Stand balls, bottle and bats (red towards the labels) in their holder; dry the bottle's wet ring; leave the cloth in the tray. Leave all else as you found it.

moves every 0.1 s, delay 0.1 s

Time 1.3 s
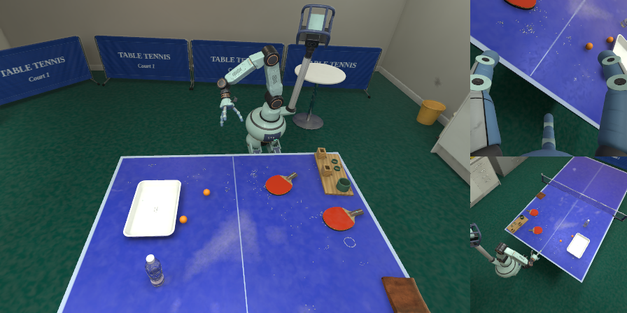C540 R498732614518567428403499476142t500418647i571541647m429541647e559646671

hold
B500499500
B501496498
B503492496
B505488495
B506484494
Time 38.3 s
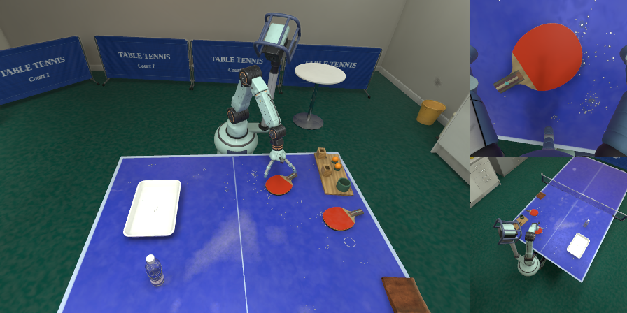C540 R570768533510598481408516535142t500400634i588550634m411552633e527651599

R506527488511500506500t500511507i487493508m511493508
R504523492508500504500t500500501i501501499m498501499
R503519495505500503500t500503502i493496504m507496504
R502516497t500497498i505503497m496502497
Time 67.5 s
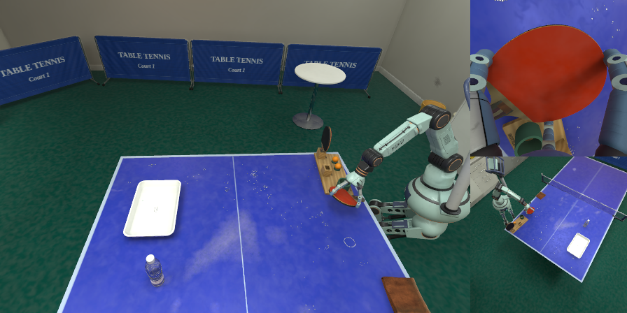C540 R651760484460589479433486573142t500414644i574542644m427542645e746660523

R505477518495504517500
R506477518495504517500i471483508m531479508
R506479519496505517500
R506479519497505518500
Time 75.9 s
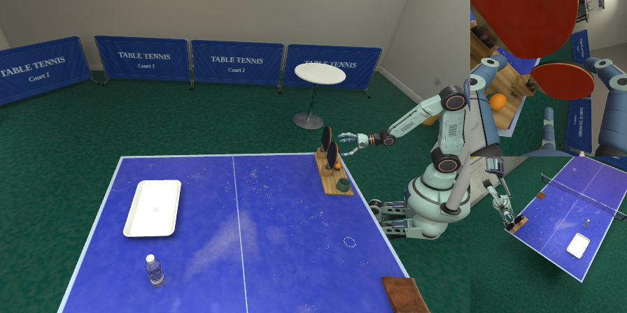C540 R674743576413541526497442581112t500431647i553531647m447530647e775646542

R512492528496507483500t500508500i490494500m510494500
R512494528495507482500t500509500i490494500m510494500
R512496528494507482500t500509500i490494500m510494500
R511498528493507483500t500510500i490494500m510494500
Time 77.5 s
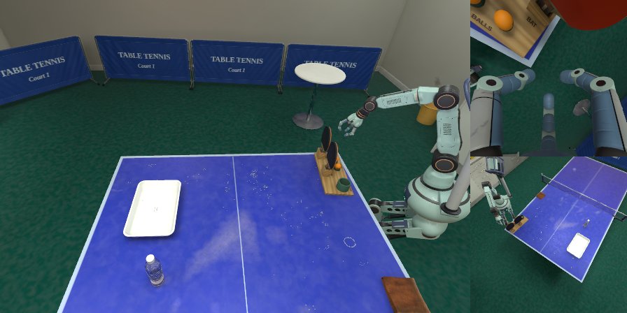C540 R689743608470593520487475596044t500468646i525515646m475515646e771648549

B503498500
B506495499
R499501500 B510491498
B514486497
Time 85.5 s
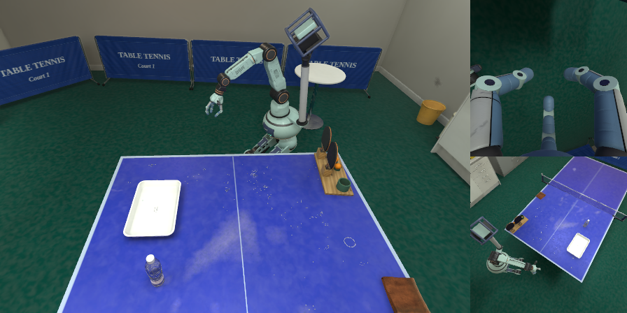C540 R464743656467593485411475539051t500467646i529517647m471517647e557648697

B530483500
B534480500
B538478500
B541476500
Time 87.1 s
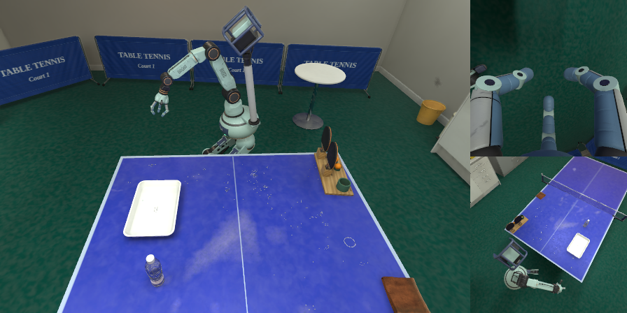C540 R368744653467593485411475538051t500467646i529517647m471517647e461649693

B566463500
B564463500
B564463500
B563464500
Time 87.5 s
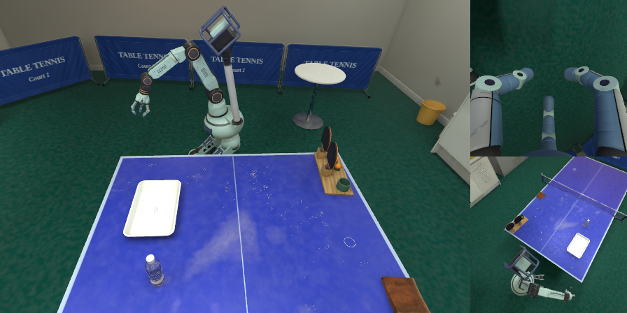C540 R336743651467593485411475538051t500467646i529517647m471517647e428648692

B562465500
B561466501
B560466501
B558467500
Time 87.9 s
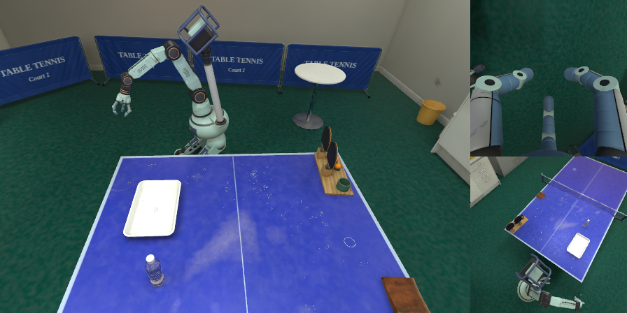C540 R304743650467593485411475538051t500467646i529517647m471517647e397648691

B555468500
B552470500
B550471500
B547473500
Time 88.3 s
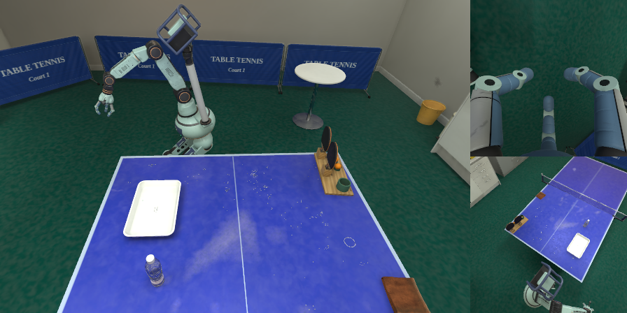C540 R276743649467593485411475538051t500467646i529517647m471517647e369649690

B544475500
B541477500
B537479500
B533481500
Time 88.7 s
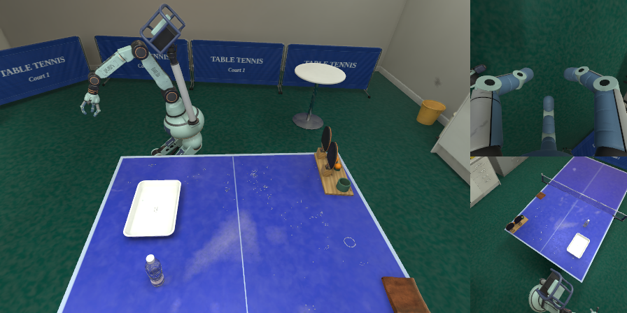C540 R254744648467593485411475538051t500467646i529517647m471517647e346649689

B529483500
B525486501
B522488501
B518490500
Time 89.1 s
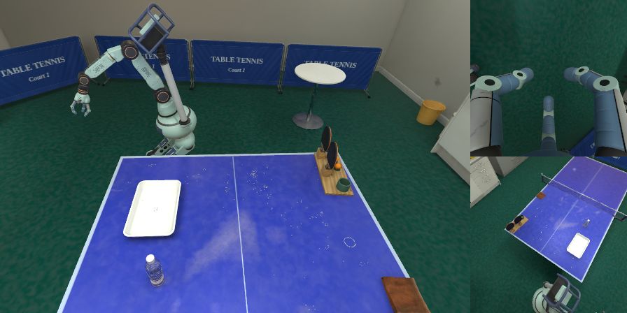C540 R239744648467593485411475538051t500467646i529517647m471517647e331649688

B513493500
B508495500
hold
B503498503
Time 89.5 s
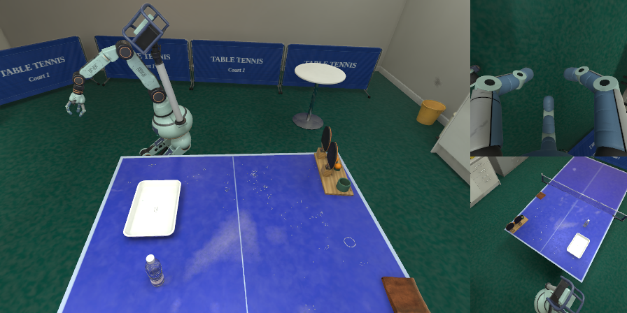C540 R232744647467593485411475538051t500467646i529517647m471517647e324649688

B507496510
B514492519
B521488529
B528485538
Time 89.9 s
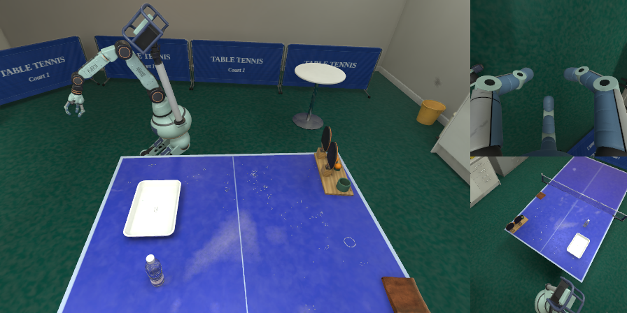C540 R230743644468593484410475535051t500467646i529517647m471517647e321648687

B534482546
B539480553
B543477561
B547475566
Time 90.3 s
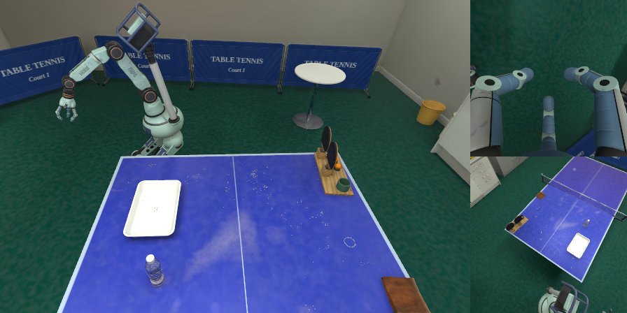C540 R223743626470593479406475523051t500467646i529517647m471517647e307648682

B552474571
B555473575
B558471579
B558471580
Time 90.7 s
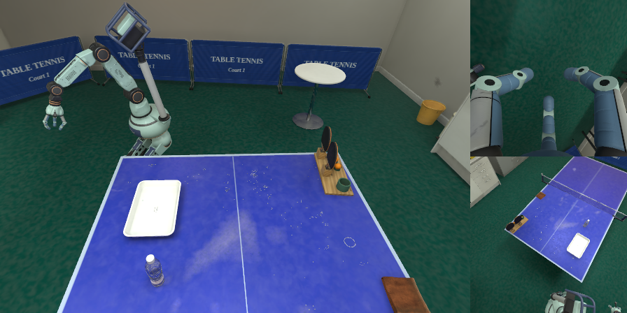C540 R217743598475593474403475502051t500467646i529517647m471517647e288648670

B559471581
B559471581
B558471579
B556472577
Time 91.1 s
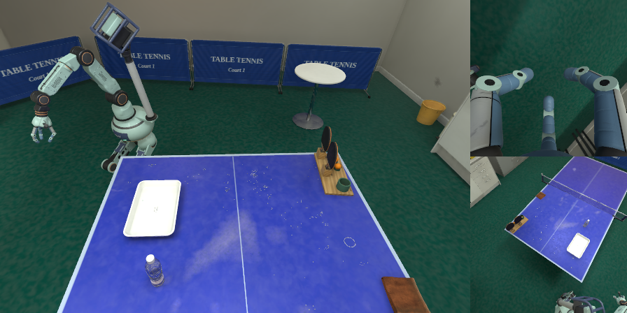C540 R217743568481593469405475482051t500467646i529517647m471517647e269649651

B554473575
B550475570
B546476564
B541478557
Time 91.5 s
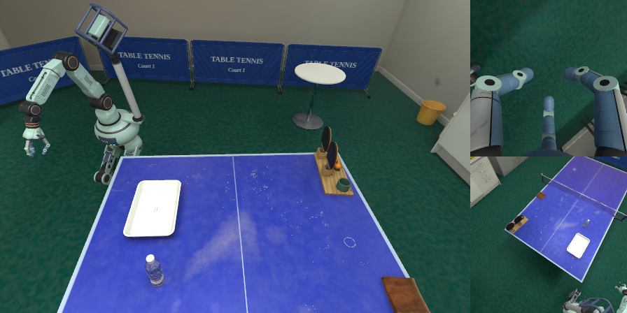C540 R226744534490593465413475458051t500467646i529517647m471517647e256649631

B536481550
B531484543
B524487534
B518490526
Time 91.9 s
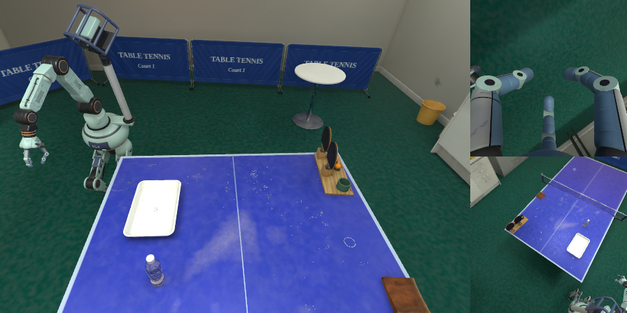C540 R235744515496593464420475445051t500467646i529517647m471517647e250649615

B511493516
B505497507
B503498504
B506497508
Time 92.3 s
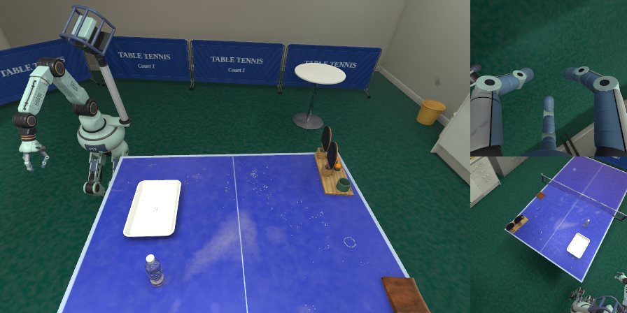C540 R239744508498593464423475441051t500467646i529517647m471517647e249649609

B513493515
B519490521
B525487528
B530485534
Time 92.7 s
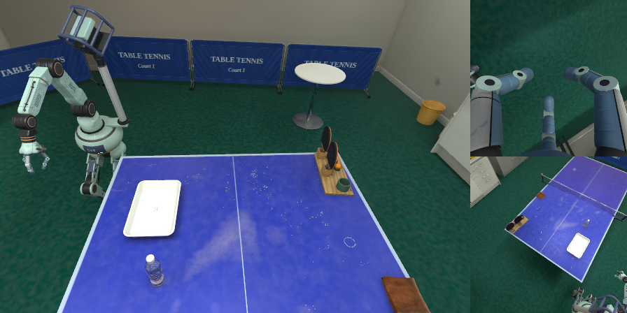C540 R242743505499593464425475438051t500467646i529517647m471517647e248648604

B535483540
B540481545
B545479550
B549477554
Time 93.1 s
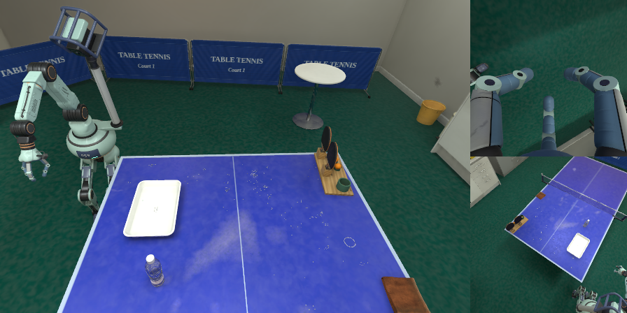C540 R252743488503593464434475429051t500467646i529517647m471517647e245648589

B552475558
B555474562
B558474565
B561473568
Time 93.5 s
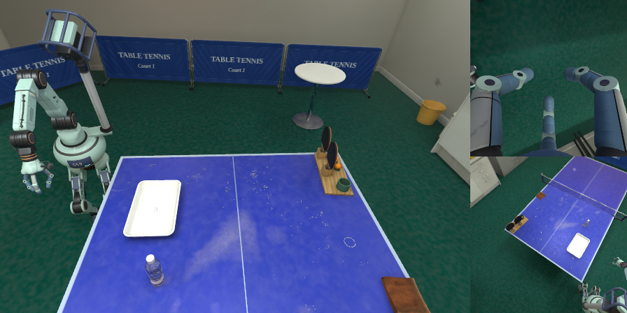C540 R270743467510593465447475419051t500467646i529517647m471517647e246648565

B563471571
B566470574
B566470574
B566471574
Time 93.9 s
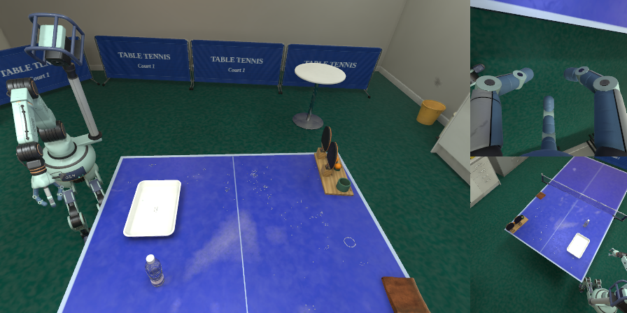C540 R296743447517593468466475409051t500467646i529517647m471517647e252648537

B567470574
B566470573
B565471572
B562472570
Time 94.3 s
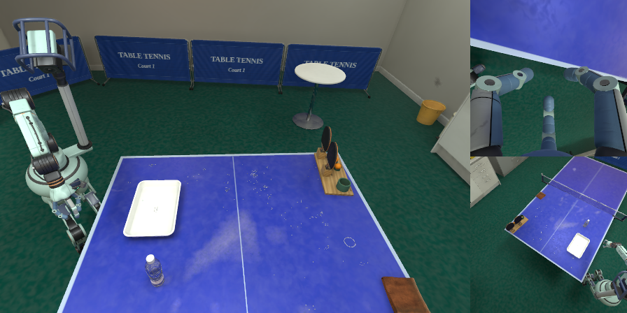C540 R328743432524593473487475404051t500467646i529517647m471517647e264649510

B561472569
B559473567
B556474563
B552476558
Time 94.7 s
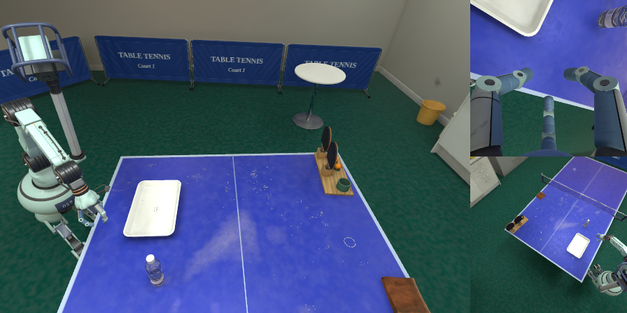C540 R360743425529593478507475403051t500467646i529517647m471517647e281649488

B549477554
B544479550
B539481545
B534483539
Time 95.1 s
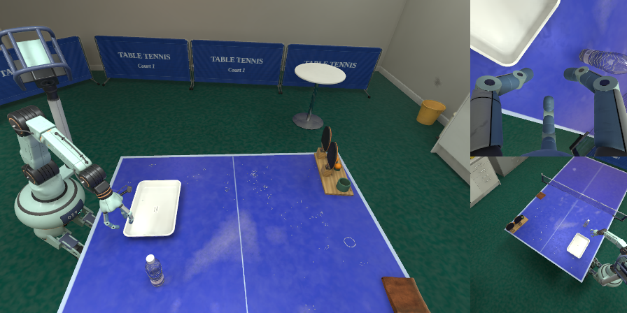C540 R386744424532593483523475406051t500467646i529517647m471517647e298649473

B529486533
B524488528
B519491521
B513493515
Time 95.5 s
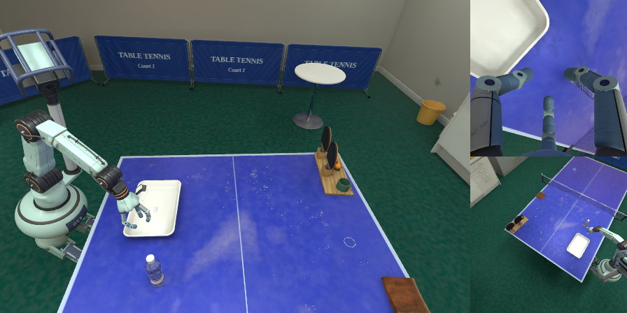C540 R402744426533593487533475409051t500467646i529517647m471517647e309649466

B507496508
hold
hold
hold
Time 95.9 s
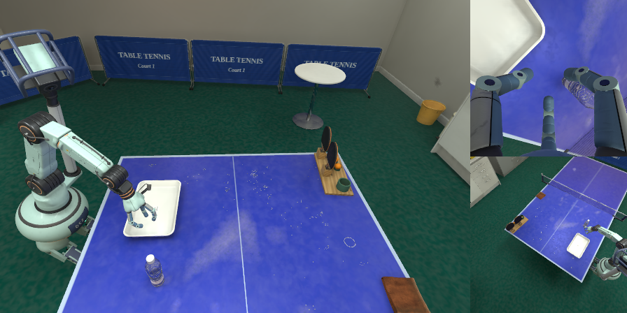C540 R407744427534593488536475410051t500467646i529517647m471517647e313649464

hold
hold
R500499500
R500493500e500494500
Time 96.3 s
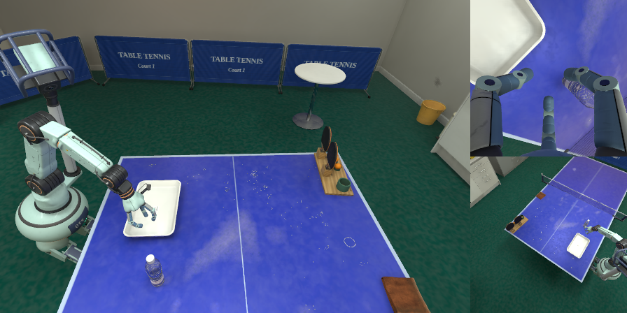C540 R407743427534593488536475410051t500467646i529517647m471517647e313649464

R500485500e499486500
R500479500e499480500
R501475500e498479500
R501475500e499479500
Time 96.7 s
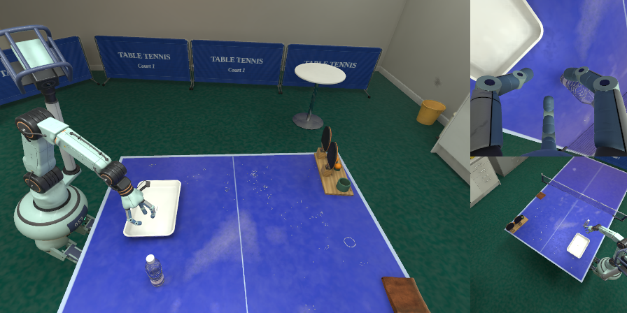C540 R406739427534593488536475410051t500467646i529517647m471517647e312643464

R500477500e499479500
R500479500e500479500
R501480500e500479500
R501480500e500479500
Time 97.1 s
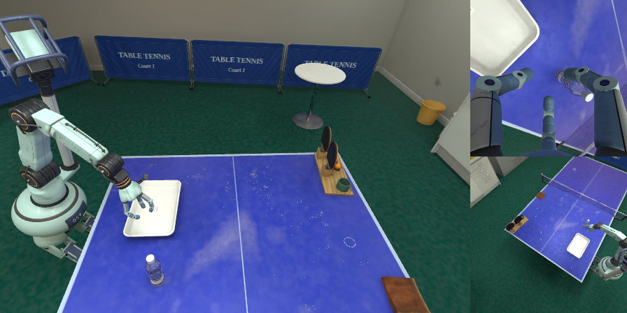C540 R407727427534593488536475410051t500467646i529517647m471517647e312634464

R500480500e500479500
R499485500e502479499
R499494500e503485499
hold
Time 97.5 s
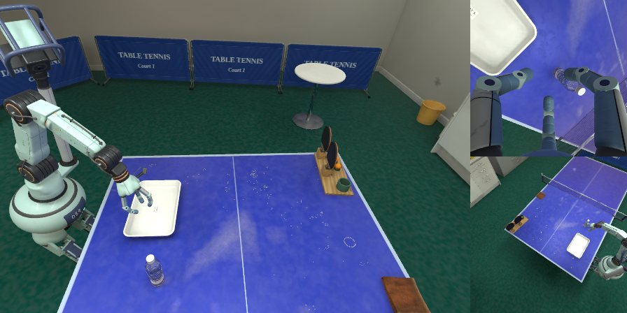C540 R407719427534593488536475410051t500467646i529517647m471517647e312625464

hold
hold
hold
R503501492500501501500
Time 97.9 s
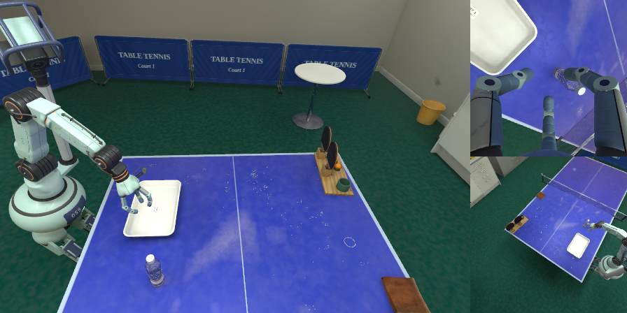C540 R407719427534593488536475410051t500467646i529517647m471517647e313623463

R505503483500503502500
R507504473501504502500
R510505465501505503500
R512507458501506504500
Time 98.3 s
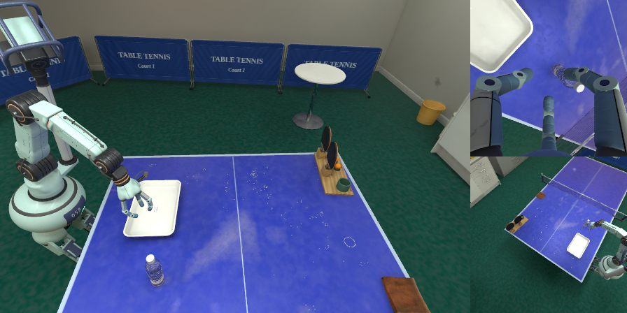C540 R408720420531594487533476409051t500467646i529517647m471517647e317626460

R513508455501507503500
R513509452501507502500
R512508453501506502500
R511507458500505502500
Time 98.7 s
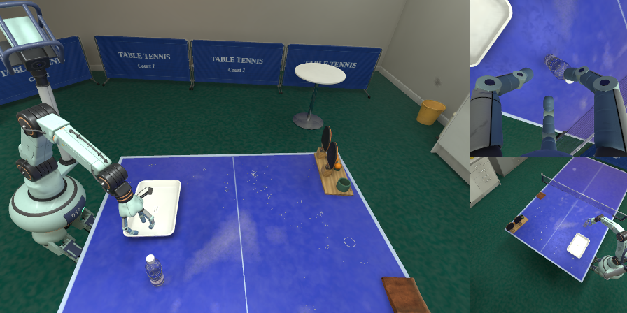C540 R414723401525596487525480405051t500467646i529517647m471517647e328634451

R509506465500504501500
R507504475500503500500
R504503483
R502501492499501500500
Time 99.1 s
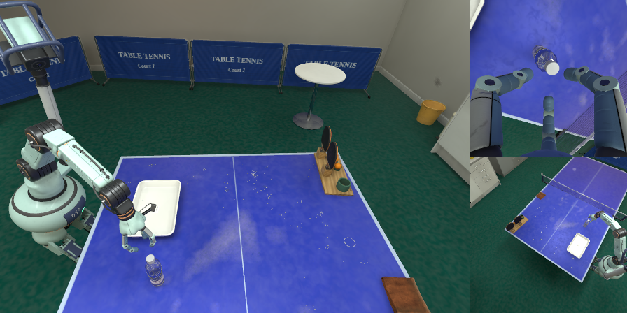C540 R418725387522597486520482404051t500467646i529517647m471517647e335644441

hold
hold
hold
R500500500
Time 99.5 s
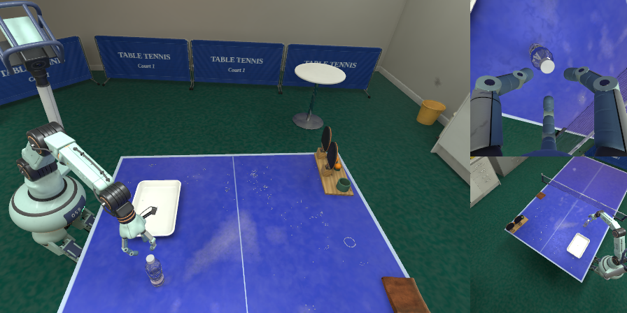C540 R419726383522596485519481404051t500467646i529517647m471517647e336645440

R501501500
R502504499502500502500
R503508497504500505500
R506515495506500509500
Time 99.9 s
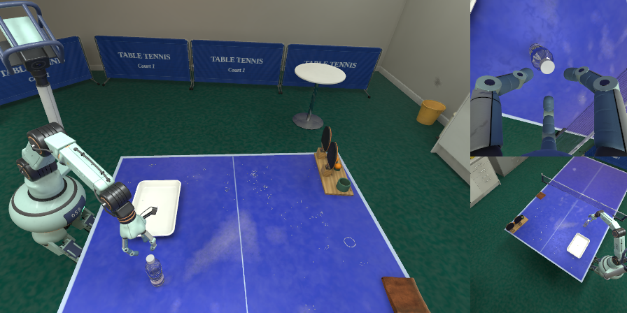C540 R419727383521597486519482403051t500467646i529517647m471517647e336646440

R508519494507500511500
R507519494507500511500
R505516496506500509500
R503515498504500506500
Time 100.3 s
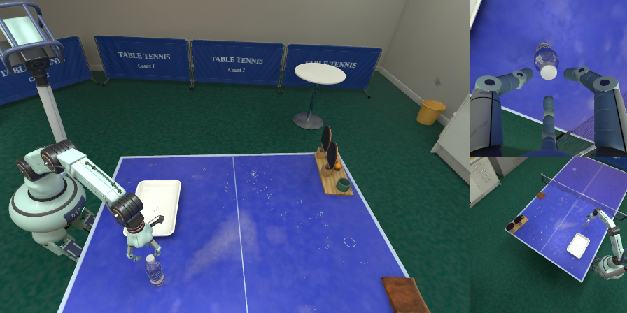C540 R421734381506600496521494402051t500467646i529517647m471517647e346662432

R502514499502500503500
R501513499501500501500
R500513500
R500512500
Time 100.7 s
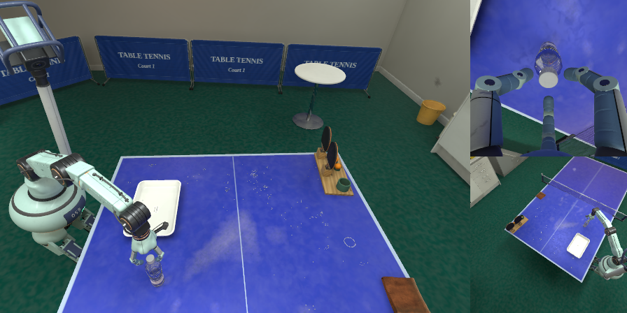C540 R422740381500600500521500402051t500467646i529517647m471517647e350673429

R500510500
R500506500
R500502500
hold
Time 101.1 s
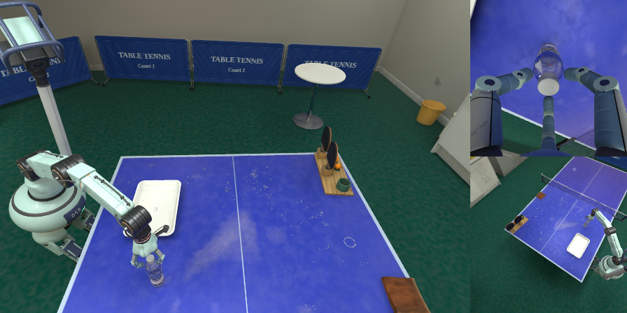C540 R422744381500600500521500402051t500467646i529517647m471517647e350673429

Rt500506500i495497500m505497500
Rt500512500i490494500m510494500
Rt500512500i490494500m511494500
Rt500512500i489494500m511494500
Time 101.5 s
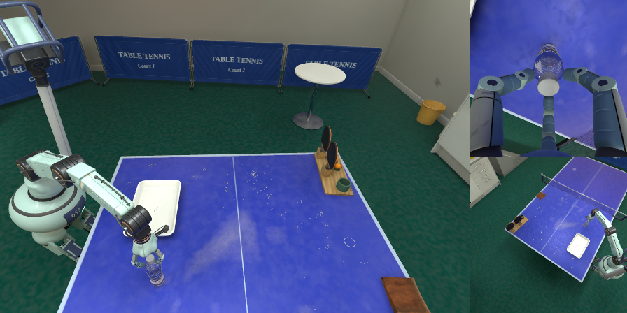C540 R422744381500600500521500402042t500472647i526515647m474515647e350673429

Rt500502499i497498499m503498499
Rt500507497i490494495m510494495
Rt500514493i481489489m519489489
Rt500519491i477487486m523487486
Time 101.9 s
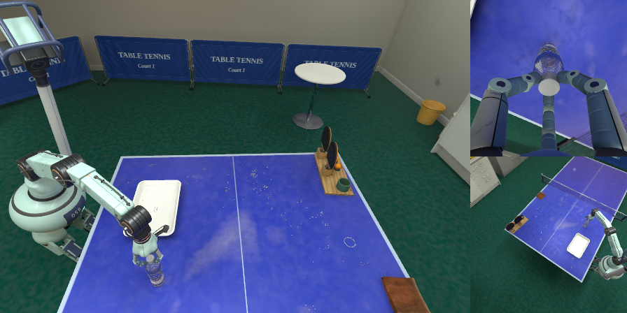C540 R422744381500600500521500402028t500479646i519511647m481511647e350673429

Rt500518491
hold
hold
hold
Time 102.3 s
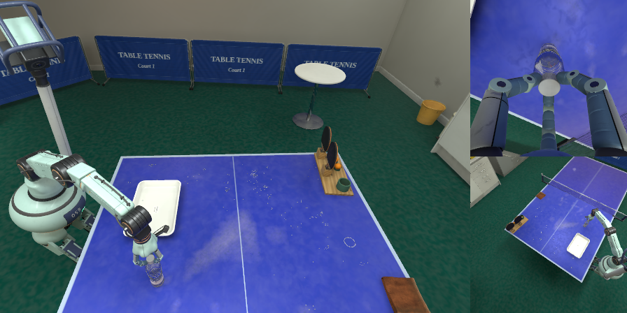C540 R422744381500600500521500402025t500480646i518510646m482510646e350673429

hold
hold
hold
hold
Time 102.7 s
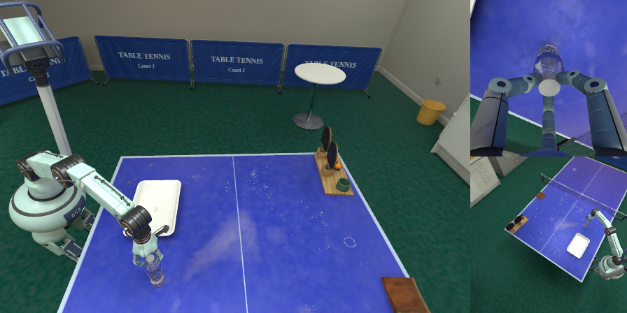C540 R422744381500600500521500402025t500480646i518510646m482510646e350673429

hold
hold
hold
R499497501
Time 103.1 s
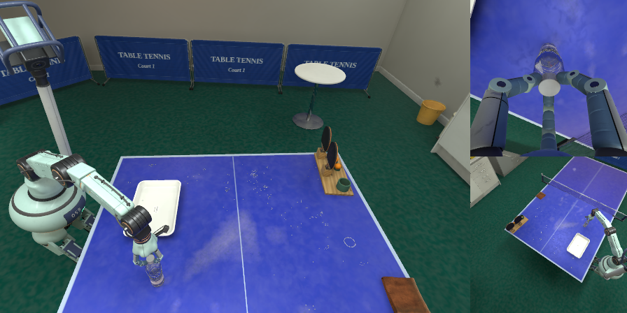C540 R422744381500600500521500402025t500480646i518510646m482510646e350673429

R499490501
R499482501
R496475502
R491470506
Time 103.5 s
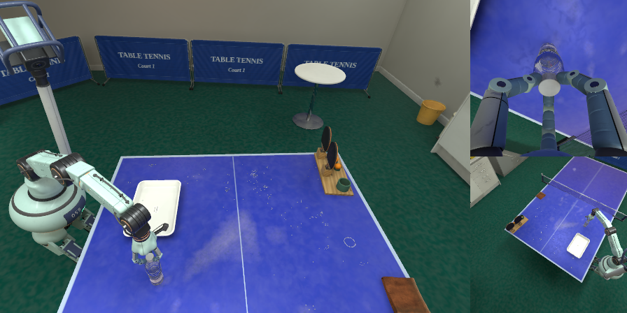C540 R422740381500600500521500402025t500480646i518510646m482510646e350671430

R480469513
R469470520500499500500
R463470525
R463470525
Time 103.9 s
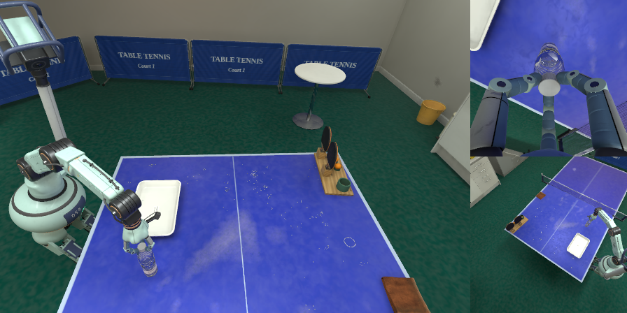C540 R413728386501600500522499402025t500480646i518510646m482510646e342655435

R466473523501500501500
R470476520
R477482515
R485488509
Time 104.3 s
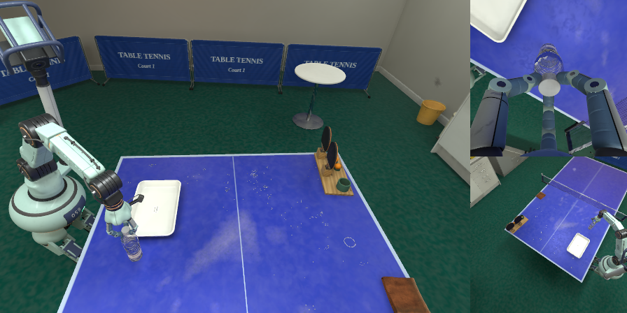C540 R398716396501600500522500402025t500480646i518510646m482510646e328637445

R494494504
hold
R500500500
hold
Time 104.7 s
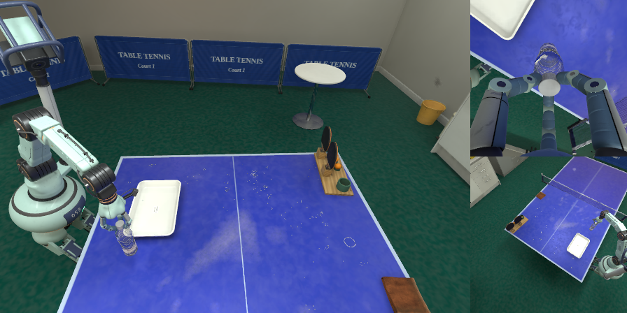C540 R394713399500600500522500402025t500480646i518510646m482510646e325634447

hold
hold
hold
hold
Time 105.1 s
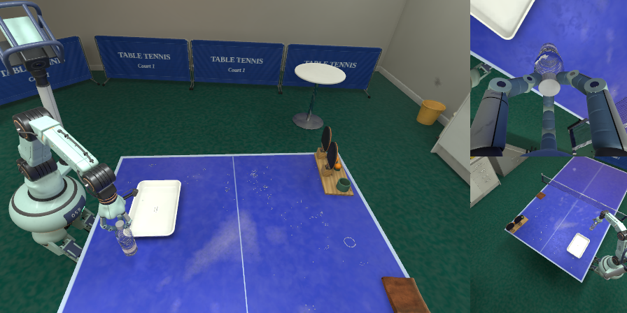C540 R394713399500600500522500402025t500480646i518510646m482510646e325634447

hold
B499501499
B498502498
B497502496
